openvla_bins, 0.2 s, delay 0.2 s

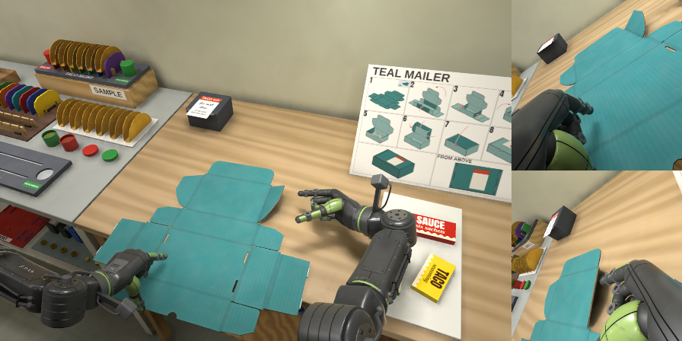R 108 82 846, -97 12 22, 15 -42 89, 72, tips 15 -12 123, 16 105 124, 6 44 75, -10 40 66, -21 39 60. L -230 245 801, 24 56 79, -28 82 -50, 73, tips 15 13 123, 15 -106 124, 6 -44 75, -10 -40 67, -21 -39 60. Base. Camera 1580, -7 -72 -69

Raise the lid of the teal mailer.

128 128 128 128 128 128 191 128 128 128 128 128 128 128 128 128 128 128 128 128 128 128 130 122 131 129 128 128 190 128 128 128 128 128 128 128 128 128 128 128 128 128 128 128 128 128 128
